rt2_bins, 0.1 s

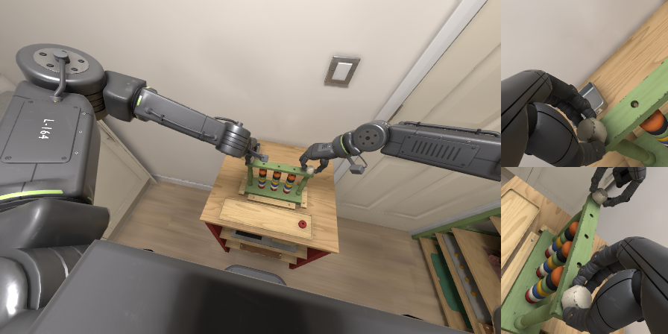R 481 -115 1010, 0 -2 -100, 22 97 -2, 21, tips 14 23 104, 20 56 105, 6 57 105, -9 36 47, -18 35 42. L 484 93 1009, 0 0 -100, -100 8 0, 21, tips 13 -23 104, 20 -56 105, 5 -56 105, -8 -36 47, -18 -35 43. Base. Head 12 54. Camera 124 15 1467, 57 12 -81, 21 -98 0

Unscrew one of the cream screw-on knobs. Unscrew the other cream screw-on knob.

0 128 128 128 127 129 167 235 128 128 128 128 128 128 128 128 128 128 128 128 128 128 128 128 128 127 128 128 169 234 128 128 128 128 128 128 128 128 128 128 128 128 128 128 128 128 128 128 128 128
